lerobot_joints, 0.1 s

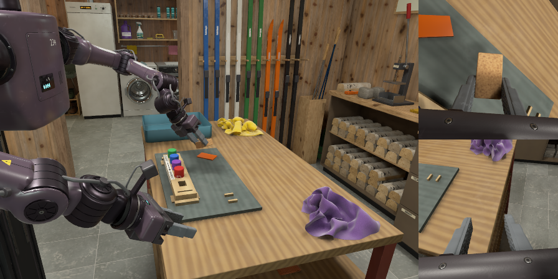R joints 7 94 -46 120 2 -3 -106, 485 -292 1033, 71 42 -57, 50 -86 -1, 45. L joints 62 59 -80 112 -54 -50 -6, 540 245 1004, 60 12 -79, 63 -67 38, 34. Torso joints 858. Base. Camera 505 -786 1414, 6 93 -36, 100 -6 1
{"right_j1.pos": 6.5, "right_j2.pos": 94.1, "right_j3.pos": -45.8, "right_j4.pos": 120.3, "right_j5.pos": 1.7, "right_j6.pos": -2.8, "right_j7.pos": -106.0, "right_grip.pos": 41, "left_j1.pos": 61.8, "left_j2.pos": 59.3, "left_j3.pos": -80.5, "left_j4.pos": 112.2, "left_j5.pos": -53.9, "left_j6.pos": -50.2, "left_j7.pos": -6.3, "left_grip.pos": 31, "t1.pos": 857.9, "forward.pos": 0.0, "left.pos": 0.0, "turn_left.pos": 0.0}

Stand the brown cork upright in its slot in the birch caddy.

{"right_j1.pos": 6.5, "right_j2.pos": 94.1, "right_j3.pos": -45.9, "right_j4.pos": 120.3, "right_j5.pos": 1.7, "right_j6.pos": -2.8, "right_j7.pos": -106.0, "right_grip.pos": 41, "left_j1.pos": 57.9, "left_j2.pos": 56.5, "left_j3.pos": -76.9, "left_j4.pos": 113.7, "left_j5.pos": -57.2, "left_j6.pos": -55.9, "left_j7.pos": 13.0, "left_grip.pos": 0, "t1.pos": 857.9, "forward.pos": 0.0, "left.pos": 0.0, "turn_left.pos": 0.0}
